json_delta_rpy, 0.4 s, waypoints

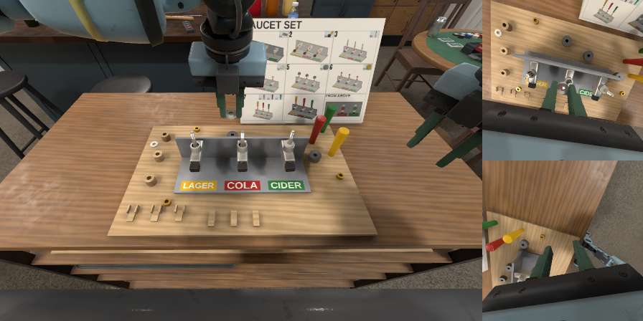R 405 -325 194, 0 0 -100, -86 -50 0, 40. L 503 19 203, 15 1 -99, 0 -100 -1, 20. Base. Head 0 51. Camera 185 0 438, 63 0 -78, 0 -100 0

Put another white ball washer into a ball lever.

{"right": {"position": {"x": 0.3, "y": 0.2, "z": 0.0}}, "left": {"position": {"x": -9.4, "y": -23.2, "z": -12.8}, "rotation": {"roll": -0.4, "pitch": -1.2, "yaw": 0.0}, "grip": 0.00}, "base": {"forward": 0.1, "left": 0.0, "turn_left": 0.0}}
